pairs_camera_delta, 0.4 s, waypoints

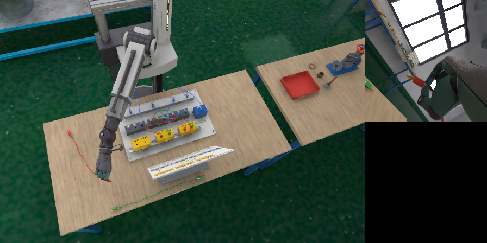R -414 306 1252, -35 89 28, 37 41 -84, 0, tips 18 38 104, 19 56 103, 7 33 70, -8 29 64, -17 31 57. Base. Camera 2276, 9 -43 -90

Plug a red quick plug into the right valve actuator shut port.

position x=+0 y=+0 z=+0 rotation rx=+0.0 ry=-0.2 rz=-0.5 thumb thumb_x=+0 thumb_y=+5 thumb_z=-4 index index_x=+0 index_y=-2 index_z=-1 middle middle_x=+0 middle_y=+0 middle_z=+1 ring ring_x=-1 ring_y=+1 ring_z=-1 little little_x=+1 little_y=+0 little_z=+2 | base forward=+0 left=+0 turn_left=+0.0
